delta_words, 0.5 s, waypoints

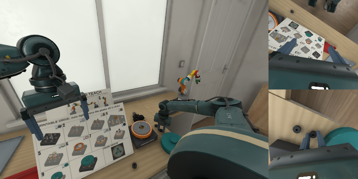R 196 557 538, 0 100 1, 88 0 -47, 24. L -210 219 234, 0 100 0, -74 0 -68, 110. Base. Camera 575, 0 40 91, 100 0 0

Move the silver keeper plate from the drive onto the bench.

R open 11 B500500500
